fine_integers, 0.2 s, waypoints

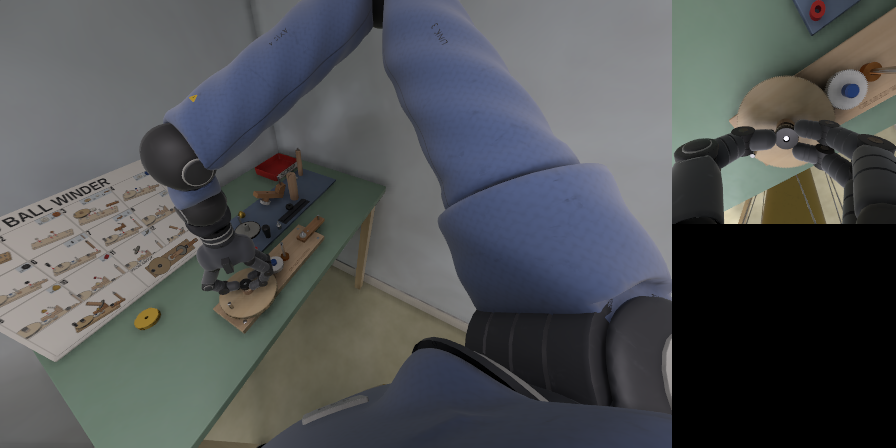R 497 34 66, -1 1 -100, -8 -100 -1, 19, tips 0 -20 158, 15 21 160, -15 21 160. Base. Camera 129 -40 577, 63 -32 -70, -45 -89 0
49662,3387,6612,-31307,1236,220,1909,0,-2039,15763,1517,2106,15992,-1517,2134,16020,0,0,0

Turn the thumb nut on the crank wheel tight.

49691,3445,6619,-30403,7722,156,434,0,-856,15090,1517,819,15393,-1517,800,15423,-4,2,4
